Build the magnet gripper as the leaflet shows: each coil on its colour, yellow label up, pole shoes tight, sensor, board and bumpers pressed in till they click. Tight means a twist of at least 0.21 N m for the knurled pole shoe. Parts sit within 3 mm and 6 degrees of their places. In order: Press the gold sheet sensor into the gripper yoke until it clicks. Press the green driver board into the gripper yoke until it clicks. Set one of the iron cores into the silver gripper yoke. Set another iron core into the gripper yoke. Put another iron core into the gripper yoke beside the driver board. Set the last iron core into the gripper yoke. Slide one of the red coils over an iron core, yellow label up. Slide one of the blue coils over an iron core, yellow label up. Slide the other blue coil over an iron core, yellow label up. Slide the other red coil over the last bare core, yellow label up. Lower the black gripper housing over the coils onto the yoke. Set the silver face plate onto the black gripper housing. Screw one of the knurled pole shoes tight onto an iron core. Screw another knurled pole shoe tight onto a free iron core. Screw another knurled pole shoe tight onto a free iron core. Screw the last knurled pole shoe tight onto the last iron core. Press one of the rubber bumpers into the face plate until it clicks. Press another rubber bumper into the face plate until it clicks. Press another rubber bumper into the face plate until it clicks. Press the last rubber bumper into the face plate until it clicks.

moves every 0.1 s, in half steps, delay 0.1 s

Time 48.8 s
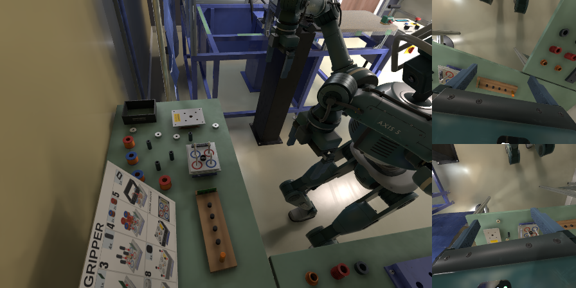C547 R557604442500600500529500404110e609570492 L563619346500600500529500404110e623579306

hold
R500496500 L500496500
R500484500e500484500 L500482500e500484500
R500466500e500466500 L500466500e500466500
R500452500e500454498 L500452500e500454500
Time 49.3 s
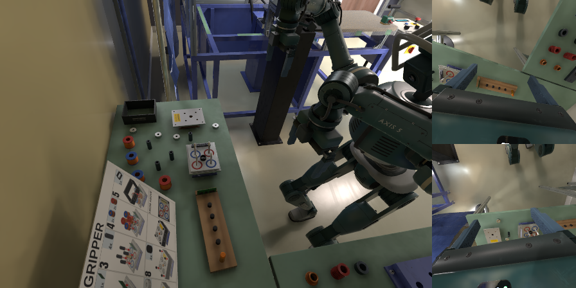C547 R557602442500600500529500404110e609569492 L563617346500600500529500404110e623578306

R500446500e501452496 L500448500e500454502
R500448500e500454498 L500448500e500454502
R500454500e500456500 L500454500e500456502
R500458500e500458500 L500458500e500456500
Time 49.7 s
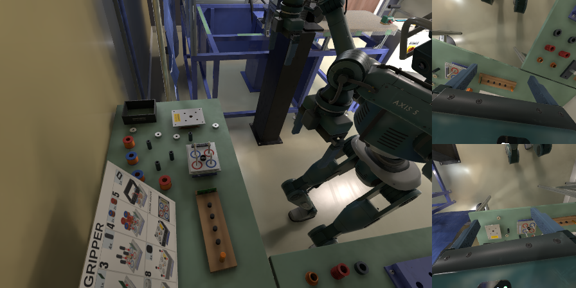C547 R557591442500600500529500404110e609559491 L563606346500600500529500404110e623568306

R500458500e500456500 L500458500e500456500
R500456500e500456500 L500456500e500456500
R500464500e500458502 L500464500e500458498
R500476500e499466506 L500478500e499466496
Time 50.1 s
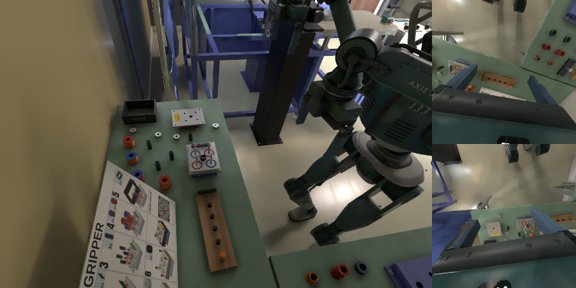C547 R557582442500600500529500404110e609550491 L563597346500600500529500404110e623559306

R500492500 L500492500
hold
L500500500
hold
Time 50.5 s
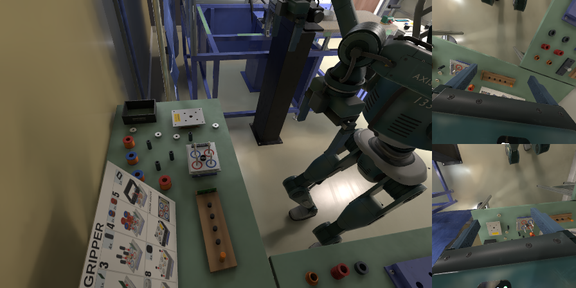C547 R557580442500600500529500404110e609546492 L563596346500600500529500404110e623555305

hold
R505514509500508500460
R509532520500516500460
R515554535500528500460
R519570544500536500460
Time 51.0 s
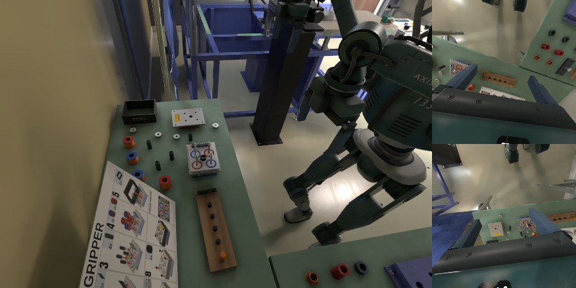C547 R558583443500600500524500403099e610547494 L563595346500600500529500404110e623555306

R523580548500542500460
R524584552500546500500
R524586552500546500500
R524586552500546500500
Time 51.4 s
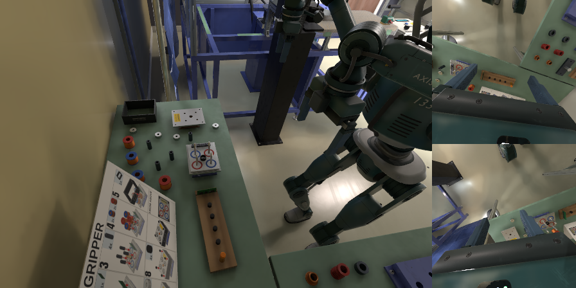C547 R563599453500600500495500400063e614556506 L563595346500600500529500404110e623555306

R524586554500546500500
R524584554500544500500
R521570544500536498500
R517556533502530498500
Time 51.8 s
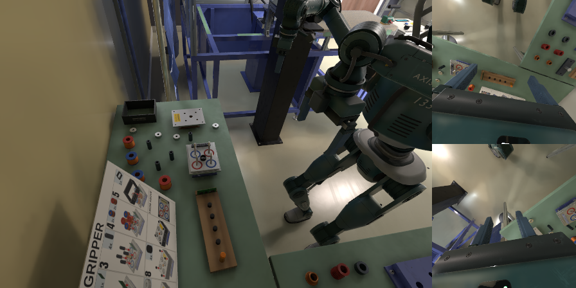C547 R568617464499600499464499407050e619573518 L563595346500600500529500404110e623555306

R514546529502524500500e511566520
R514546529502524500500e534518514
R516560537500532500500e562460504
R523572546500540498500e573438498
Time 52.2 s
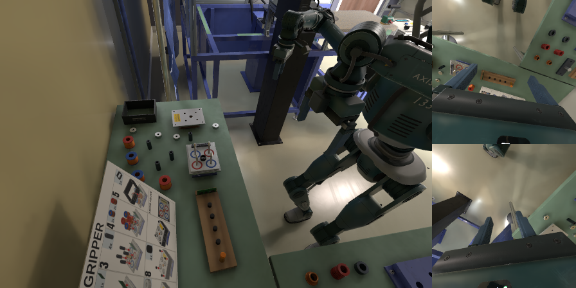C547 R571630470499600500444500417050e626583523 L563596346500600500529500404110e623555306

R525578549500542500500
R523576546500540500500
R518564537500532500500
R514546529500524500500
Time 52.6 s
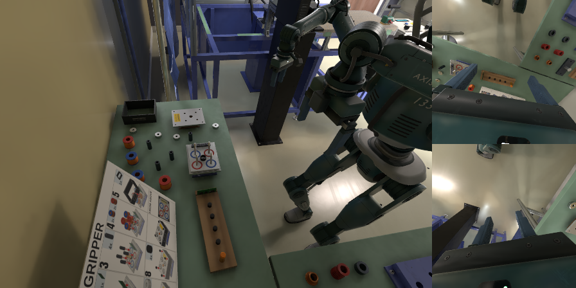C547 R575644479500600500425500434050e635575522 L563595346500600500529500404110e623555306

R508524515
R503508507500504500500
R500500500
hold
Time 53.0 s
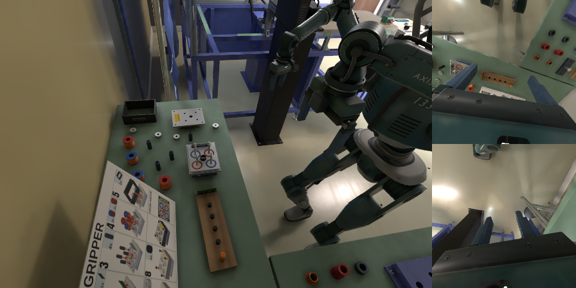C547 R577650482500600500418500442050e638573522 L563595346500600500529500404110e623555306

hold
B503498501
B508494502
B515489503
B522484504
